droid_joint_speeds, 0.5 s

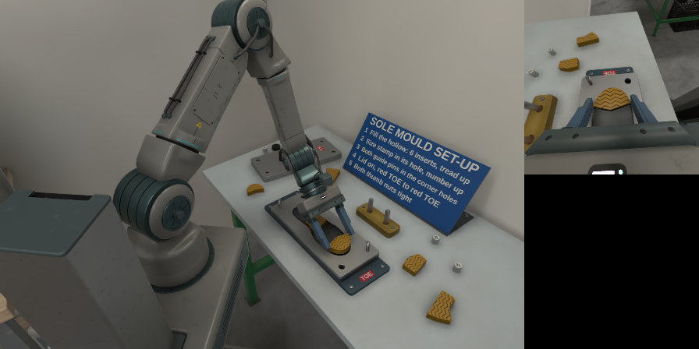R joints 25 46 -14 127 -64 38 -16, 246 -339 58, -53 -48 -70, -67 74 0, 68. Torso joints 583. Base. Camera -366 -316 711, 78 20 -59, 18 -98 -9

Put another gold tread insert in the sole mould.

[-0.01, 0.06, -0.01, -0.02, -0.02, -0.03, 0.05, 0.43, 0.000, 0.000, 0.000, 0.000]
